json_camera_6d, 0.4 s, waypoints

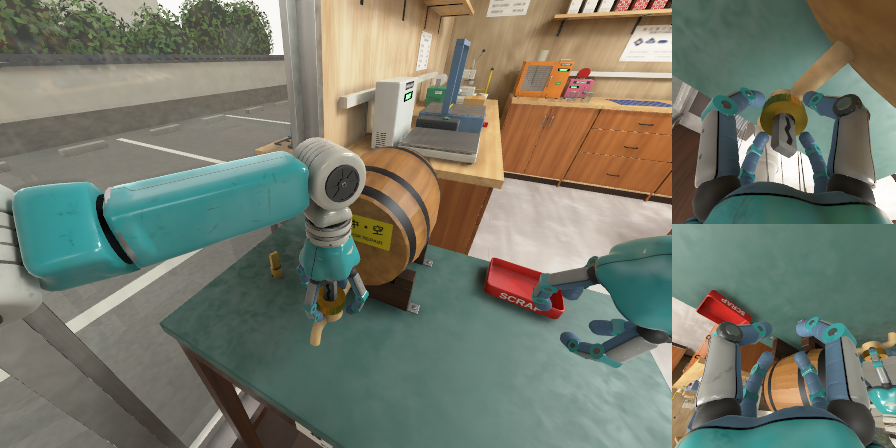R 262 100 276, -2 55 84, -89 -40 24, 40, tips 0 -26 123, 27 0 123, 0 27 123, -27 0 123. L -8 119 405, 1 83 56, 52 -48 71, 58, tips 0 36 123, 35 0 123, 0 -35 123, -35 0 123. Base. Head 2 34. Camera 450, 0 -83 -56
{"right": {"position": [0.262, 0.100, 0.276], "rotation": [-0.465, 0.737, -0.491, -0.885, -0.400, 0.238], "gripper": 0.040, "thumb": [0.000, -0.026, 0.123], "index": [0.027, 0.000, 0.123], "middle": [0.000, 0.027, 0.123], "ring": [-0.027, 0.000, 0.123]}, "left": {"position": [-0.008, 0.119, 0.405], "rotation": [-0.854, -0.282, 0.437, 0.521, -0.478, 0.707], "gripper": 0.058, "thumb": [0.000, 0.036, 0.123], "index": [0.035, 0.000, 0.123], "middle": [0.000, -0.035, 0.123], "ring": [-0.035, 0.000, 0.123]}, "base": [0.000, 0.000, 0.000], "head": [0.033, 0.592]}

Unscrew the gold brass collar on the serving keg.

{"right": {"position": [0.262, 0.099, 0.277], "rotation": [-0.465, 0.737, -0.490, -0.885, -0.399, 0.239], "gripper": 0.040, "thumb": [0.000, -0.027, 0.124], "index": [0.027, 0.000, 0.123], "middle": [0.000, 0.027, 0.123], "ring": [-0.027, 0.000, 0.123]}, "left": {"position": [-0.008, 0.121, 0.406], "rotation": [-0.854, -0.282, 0.438, 0.520, -0.479, 0.707], "gripper": 0.058, "thumb": [0.000, 0.036, 0.124], "index": [0.035, 0.000, 0.123], "middle": [0.000, -0.035, 0.123], "ring": [-0.035, 0.000, 0.123]}, "base": [-0.001, 0.000, 0.000], "head": [0.034, 0.591]}
